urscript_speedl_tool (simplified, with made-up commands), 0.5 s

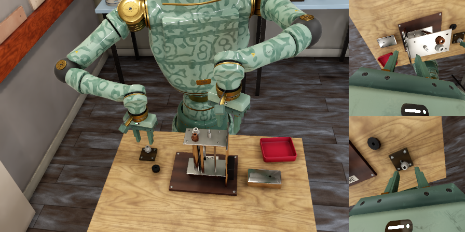R -196 892 866, 1 100 0, -95 0 32, 41. L 94 706 722, 0 100 0, -81 1 59, 45. Camera 955, -6 67 74, 100 10 0

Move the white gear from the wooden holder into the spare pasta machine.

right: speedl(in_tool([0.000, 0.000, 0.000, 0.00, 0.00, 0.00]), a=5)
right: rq_move(160)
left: speedl(in_tool([0.059, 0.138, 0.002, -0.01, 0.00, -0.67]), a=5)
left: rq_move(175)
